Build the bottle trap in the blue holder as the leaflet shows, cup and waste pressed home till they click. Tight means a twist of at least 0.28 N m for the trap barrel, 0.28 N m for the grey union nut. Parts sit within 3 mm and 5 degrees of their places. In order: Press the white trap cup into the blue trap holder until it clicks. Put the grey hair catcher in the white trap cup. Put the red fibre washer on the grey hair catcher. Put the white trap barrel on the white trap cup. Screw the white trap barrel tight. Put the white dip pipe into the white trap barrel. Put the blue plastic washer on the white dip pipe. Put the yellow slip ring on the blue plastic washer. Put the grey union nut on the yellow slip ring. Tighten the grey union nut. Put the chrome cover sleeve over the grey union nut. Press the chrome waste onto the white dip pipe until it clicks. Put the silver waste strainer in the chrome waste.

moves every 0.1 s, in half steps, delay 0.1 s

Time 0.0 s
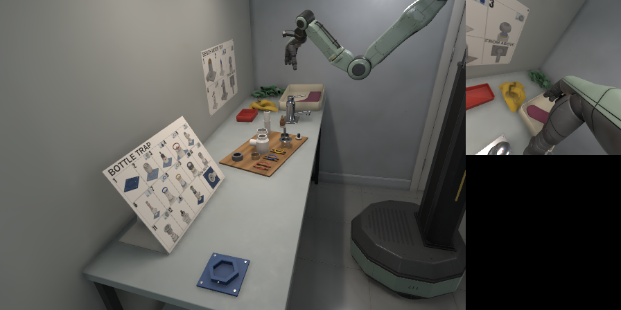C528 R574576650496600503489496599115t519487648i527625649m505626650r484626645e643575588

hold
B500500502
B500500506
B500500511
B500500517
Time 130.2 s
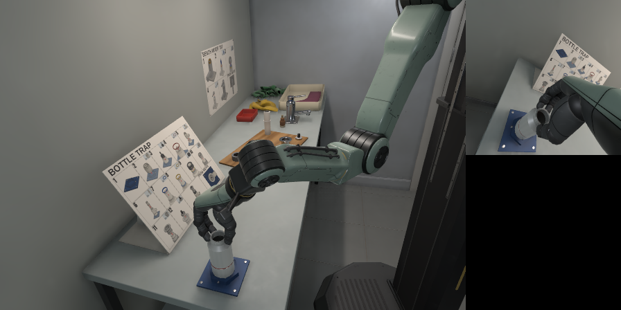C528 R479619376499600500423499564030t512530648i532577650m508582649r487552567e573586407

Rt515528492i497486495m500485494
R504500501t507511498i499495498m500494498
R502498501t500499500i500501500m499500500
Rm499500500
Rt501499500i499500500m500501500
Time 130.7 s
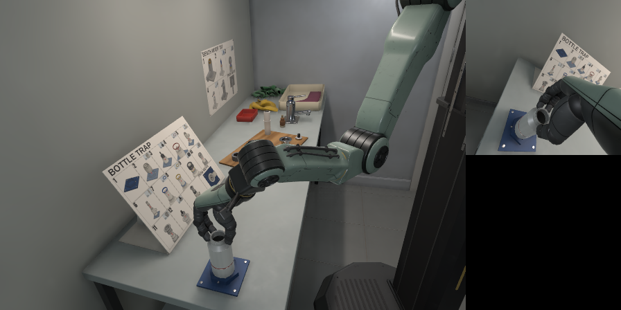C528 R479619376499600500424499565032t511529648i533579650m508583650r487552567e573586407

Rt501499500i499500500
Rt501498500i499502500m500503500
R500490500t503494500i499507500m500506500r500499503
R500480500t505493500i499512499m500509500r500499506
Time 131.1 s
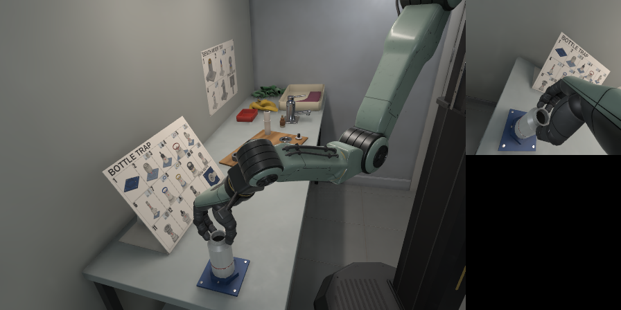C528 R479619376500600500424500565037t511527648i532581650m508584650r487552567e573586407

R501470498t505493501i499511500m500509500r500499506
R501466498t504497501i499505500m500505500r500499506
R500474500t503499501m500501500r500498505
R500486500m500498500r500498505
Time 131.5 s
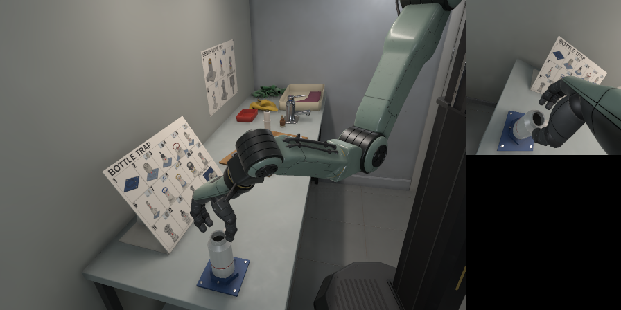C528 R479613376500600500424500566056t517519648i531593650m508595650r487550574e571585406

R500494500
hold
hold
R505492518t501501500
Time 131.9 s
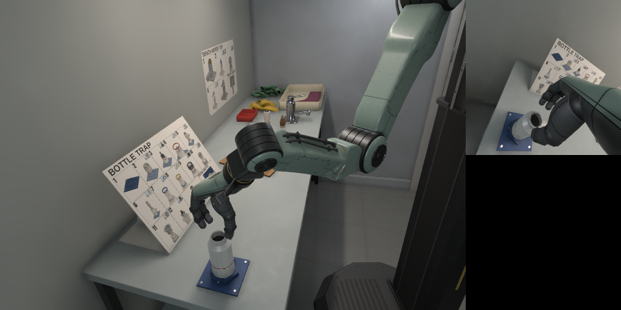C528 R479611376500600500424500565054t519519649i531593650m508593650r487548579e571584405

R511484539500502500500t501505500i500498500m500498500
R519484560497506501500t500502500i500499500m501499500
R525486579497510503500t500504500i500498500m500498500
R529490593494514505500t500499500m500499500
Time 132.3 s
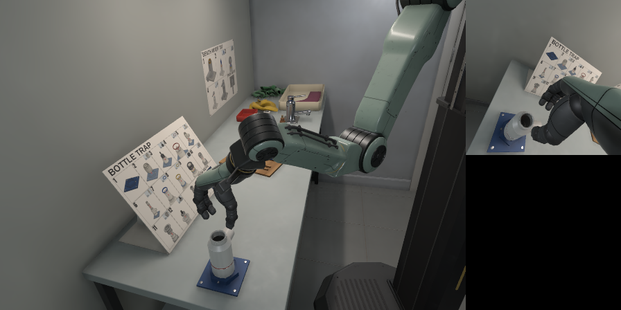C528 R481608384499600499426500567050t520522649i531592650m508592650r487548579e573587410

R529492599494516506500
R531496602494516506500
R533498603494516506500
R533498603495518509500
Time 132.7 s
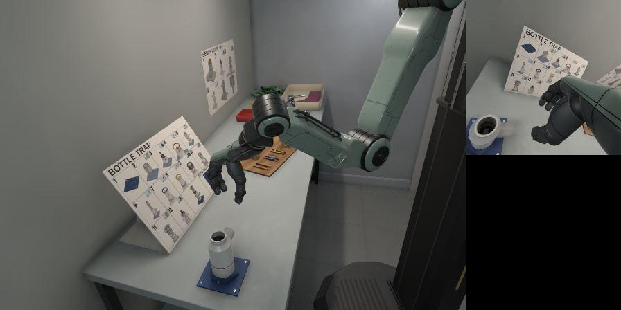C528 R488606405494600494434500575050t519522649i531591650m508591650r487548579e582593421

R533498603495520509500
R531498602495520509500
R531500600495520509500
R533502601495520509500
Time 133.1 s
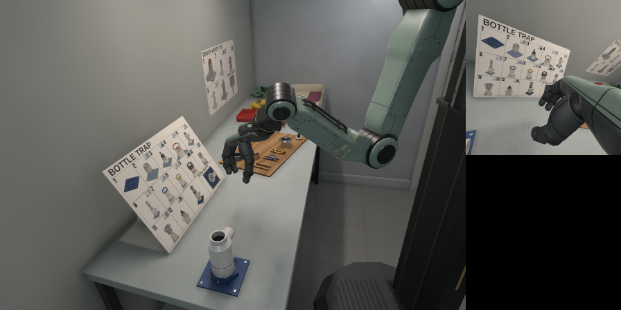C528 R494606428486598490445501583050t519521649i531591650m508591650r487548579e592597430

R533502601497520510500
R533500603496522511500
R531502600496522511500
R531502600498522512500
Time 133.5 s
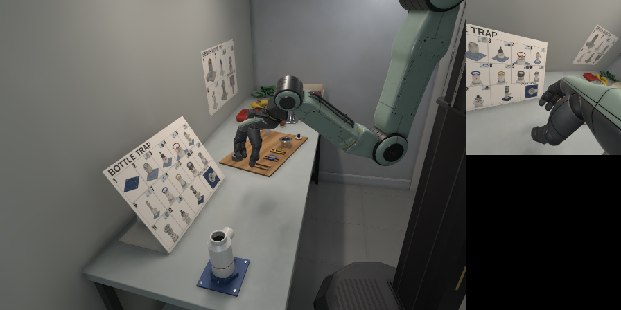C528 R501606450477596488458501591050t519521649i531591650m508591650r487548579e603599436

R533502601498522512500
R533502601498522512500
R531504600498524512500
R531504600500524515500
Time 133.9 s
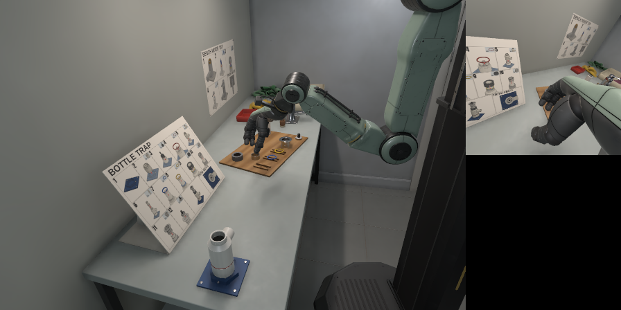C528 R508606473466594490473501596050t519521649i531591650m508591650r487548579e611600438

R532504598500522513500
R531504600500522513500
R531504600502524513500
R531504600502524513500
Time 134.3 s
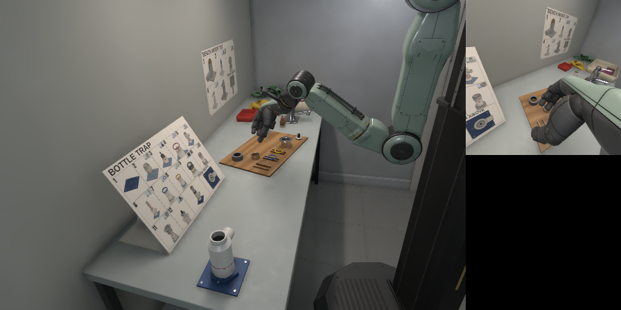C528 R515607495455589494490501599050t519521649i531590650m508591650r487548579e615600437

R529506599502522513500
R529506599502522513500
R531506600503522511500
R531504600503522511500
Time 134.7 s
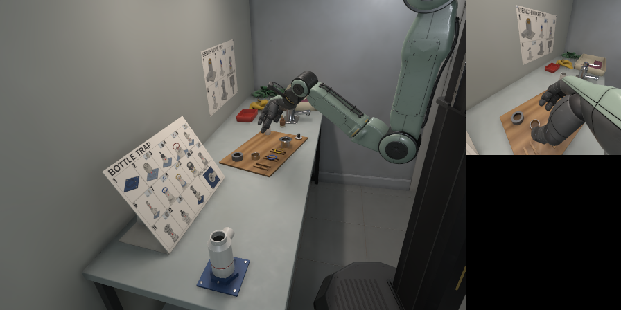C528 R522608518446584502506501600050t519521649i531590650m508591650r487548579e614600438

R529506599505522512500
R527508599505522510500
R527506601505520510500
R529506601505520510500
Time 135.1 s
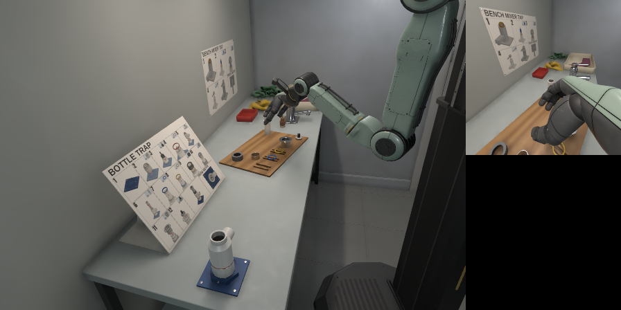C528 R528609540440579513522501598050t519521649i531590650m508591650r487548579e611600442

R529508599505520510500
R527508599505518510500
R526508598504518508500
R524508591504516508500
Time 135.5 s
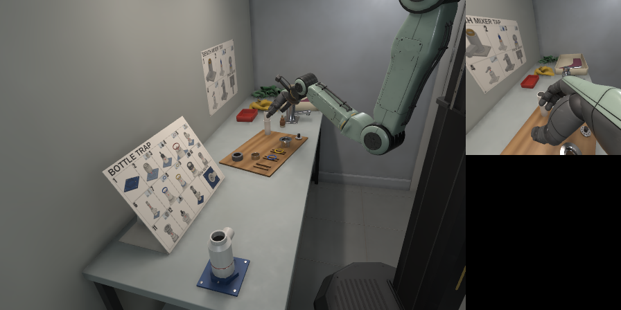C528 R535610563436573523535501594050t519521649i531590650m508591650r487548579e607599451

R518508581505512506500
R514508563503508503500
R507506544502506501500
R504504527502504501500
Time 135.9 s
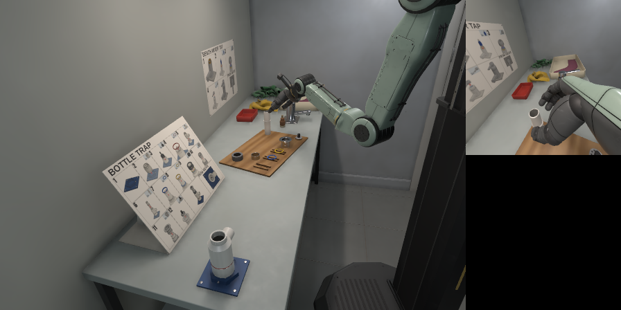C528 R539612581435570530543501590050t519521649i531590650m508591650r487548579e604596460

R500502515
R498504506
hold
R499500502
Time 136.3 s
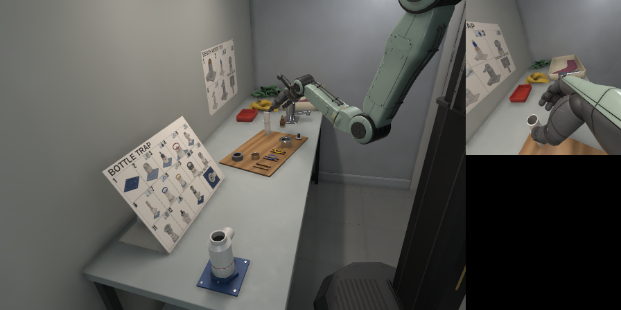C528 R540612585435570531544500590050t519521649i531590650m508591650r487548579e603596463

hold
hold
hold
R483514507
R468530515
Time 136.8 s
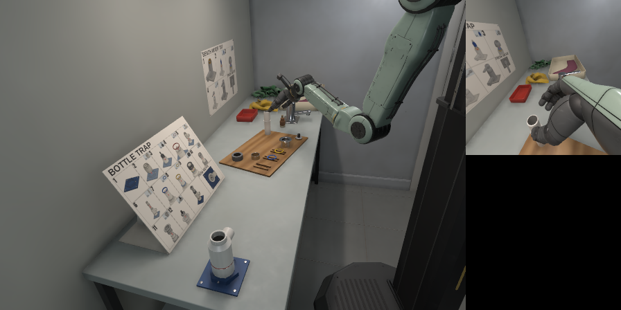C528 R540613585435570532544500590050t519521649i531590650m508591650r487548579e603596463

R466538514
R473540512
R486534506
R497524501502500501500
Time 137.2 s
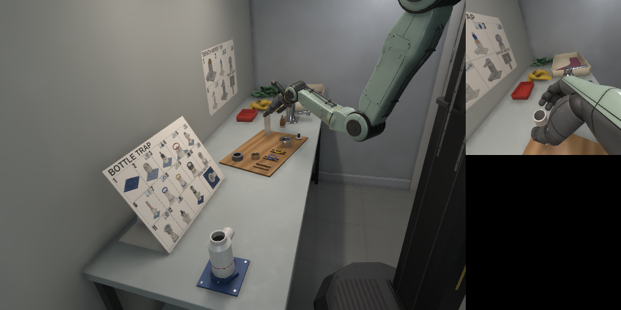C528 R533620588435570531544500590050t519521649i531590650m508591650r487548579e600594466

R503514499
R501506498
R500502500
hold
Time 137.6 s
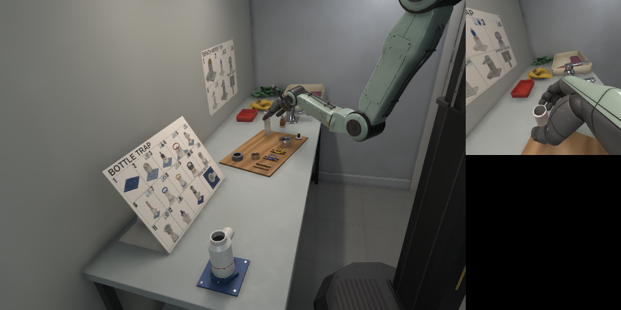C528 R533624589435569532544500590050t519521649i531590650m508591650r487548579e600594466

hold
hold
Rt500504500i500496500m500497500
R500498500t500505500i500495500m500495500
Rt500505500i500495500m500495500
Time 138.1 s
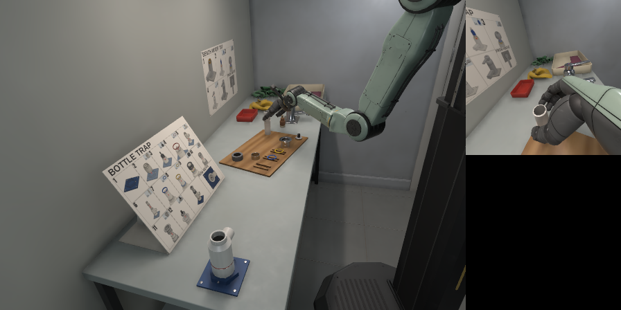C528 R533624589435569532544500590046t520523649i531588650m508589650r487548579e600594466

Rt500505500i500495500m500495500
Rt500505500i500495500m500495500
Rt500505500i500495500m500495500
Rt500505500i500495500m500495500
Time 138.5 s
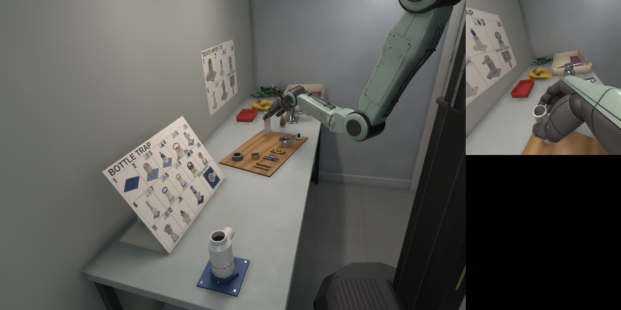C528 R533624589435569532544500590033t520530649i531582650m508582650r487548579e600594466

Rt500505500i500495500m500495500
R500498500t500501500i500495500m501500500
R500484500t500504498i500499499m500499499
R499466496t501511497i499497499m500496498r500500498
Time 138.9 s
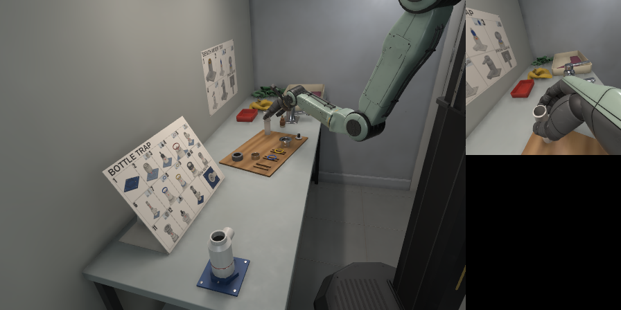C528 R533623589435569532544500590028t520531649i531577650m508579650r487548579e600594466

R495456477t501517496i499495498m499493498r500500496
R489456455500498500500i499493498
R481464429500492500500t502515496i499493498m500492497r500500497
R476474409499488497500m500491497r500500497
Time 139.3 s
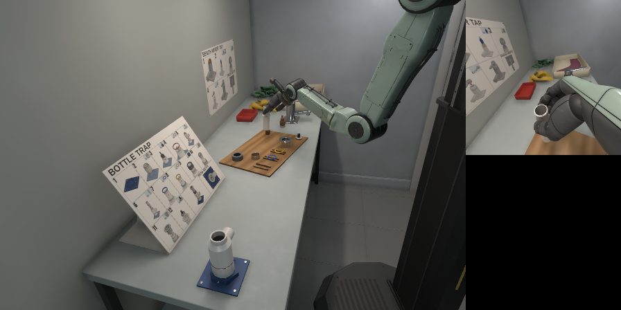C528 R531614582435569531543500590025t519534648i531578650m508579650r487549576e600595463

R475480400499486497500r500500497
R473482399500484500500r500501497
R475482400499482502500r500501497
R475482400498482499500
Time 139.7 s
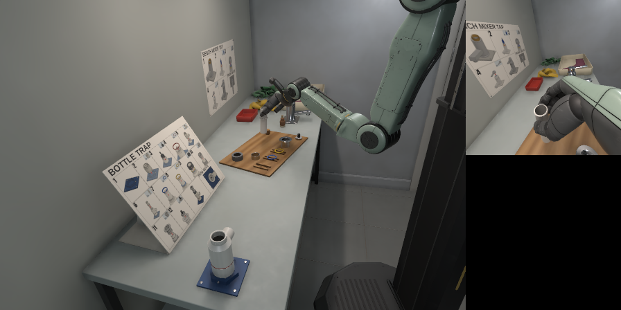C528 R526609560433570525533499594025t520534648i531577650m508579650r487549572e605598451

R473484399498482499500r500501497
R473486399498482499500
R474486397498480499500
R474484397498478499500r500502499
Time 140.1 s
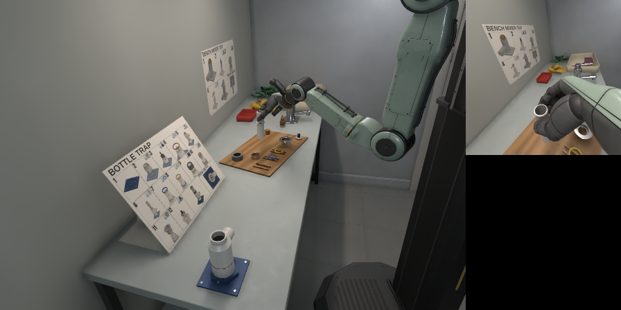C528 R520606537431571516522499598025t520534648i531577650m508579650r487550568e611600441

R473484399498478499500
R473486399498480499500
R473486399498478499500
R473486399500478500500
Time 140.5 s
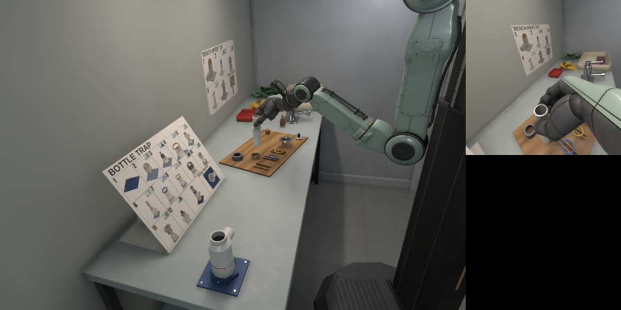C528 R514602514430571505507499600025t520534648i531577650m508579650r487552567e618600435

R473486399500478500500
R473486399498478499500
R473486399498478499500
R473486399498478499500
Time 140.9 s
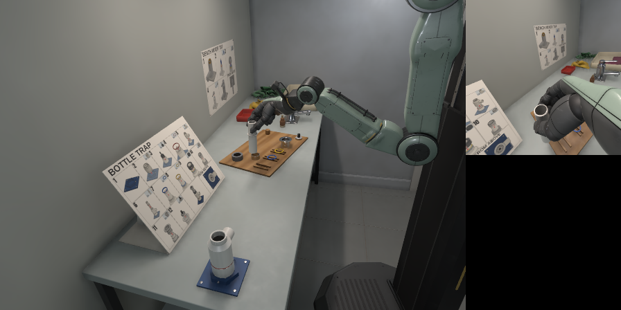C528 R509599492431572495492499600025t520534648i531577650m508579650r487552567e624600433

R473486399498476499500
R473488399498476499500
R473488399498478499500
R473486399499478497500
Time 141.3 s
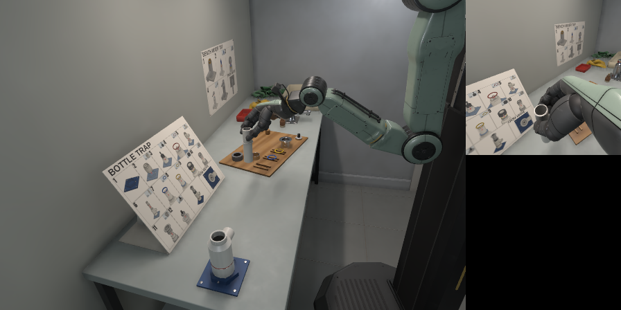C528 R503596469433572484476499597025t520534648i531577650m508579650r487552567e626599434

R471486399499478497500
R471488399498478499500
R472488397498478499500
R472488397500478500500
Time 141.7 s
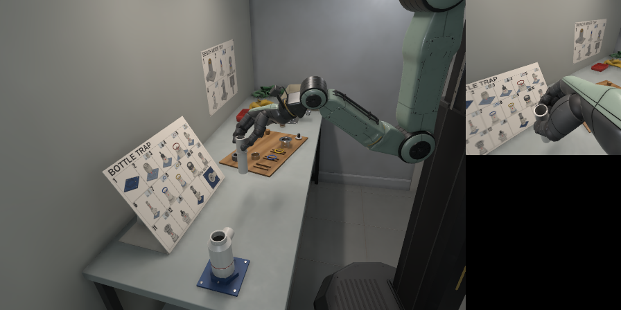C528 R497593446437573474462500592025t520534648i531577650m508579650r487552567e622600437

R472488397500480500500
R471488399499480497500
R471488399499480497500
R472490397498480499500
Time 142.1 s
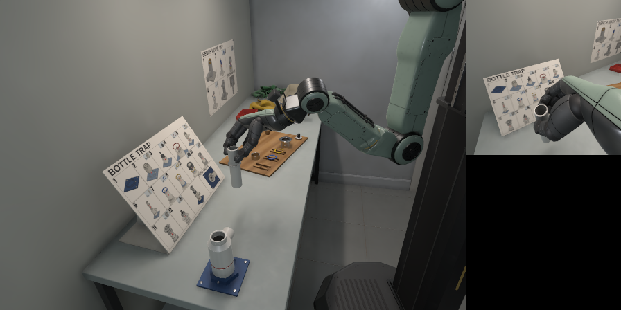C528 R491590423442574466449499586025t520534648i531577650m508579650r487552567e613600436

R474490397500482500500
R474490397500482500500
R472492397498482499500
R473494399498484499500
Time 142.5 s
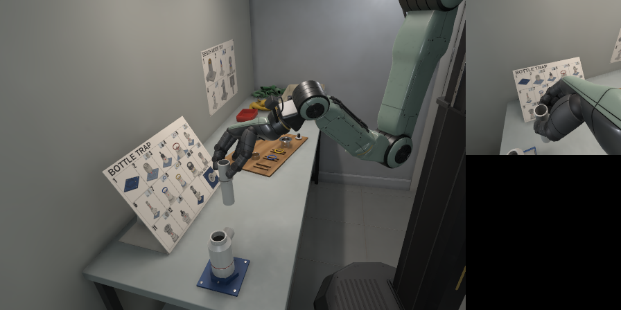C528 R486588400447574459438499579025t520534648i531577650m508579650r487552567e603599431

R475496408500486500500
R479498420500488500500
R485504441
R491510462
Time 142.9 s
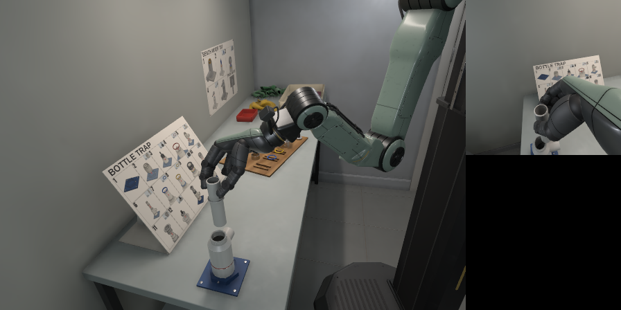C528 R481588381451574454431499573025t520534648i531577650m508579650r487552567e594597424

R495512482
R497510495
R500506500
R501504503
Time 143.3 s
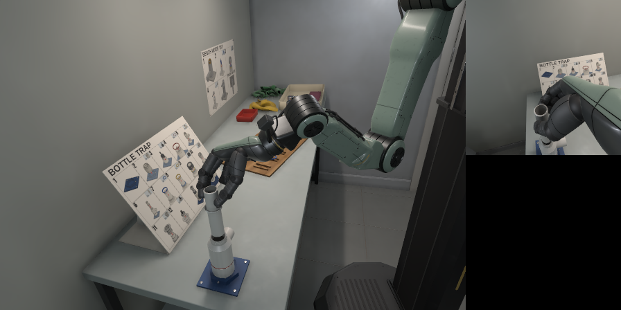C528 R480590377451574454431500572025t520534648i531577650m508579650r487552567e593596422

hold
R500500500
hold
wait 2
R501504498502500501500
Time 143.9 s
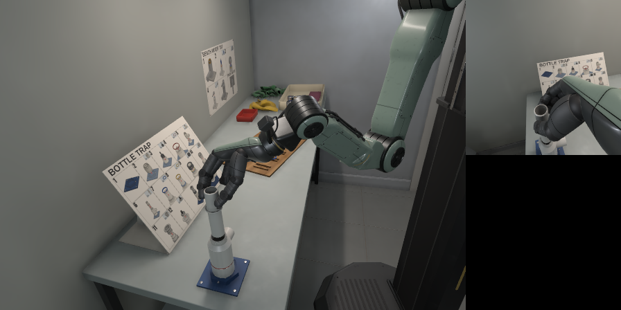C528 R480590377451574454431500572025t520534648i531577650m508579650r487552567e593596423

R501510496504500501500
R501512498
R501512498
R500510500
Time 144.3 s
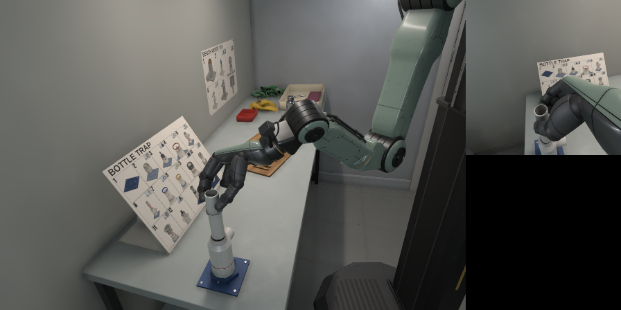C528 R480592377451575455431498572025t520534648i531577650m508579650r487552567e594597423

R500508500
R500506500
hold
hold
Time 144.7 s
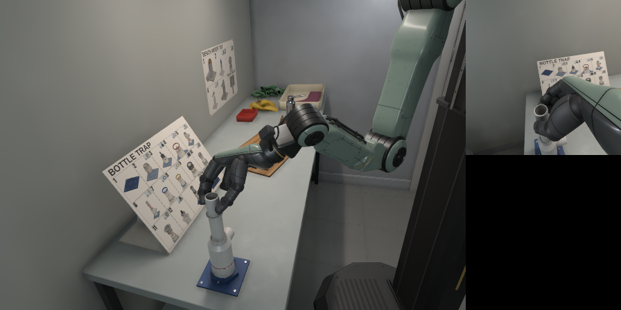C528 R480594377451575455431498572025t520534648i531577650m508579650r487552567e594597423

Rt501514496m500491496
hold
hold
R500506500
R500514500
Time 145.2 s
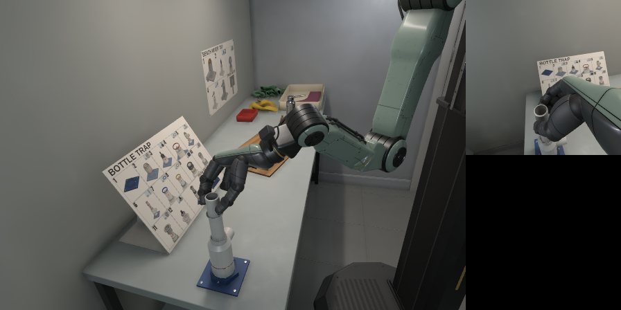C528 R480594377451575455431498572025t520534648i531577650m508578649r487552567e595597423

R502526501
R502534501
R500542500
R500548500
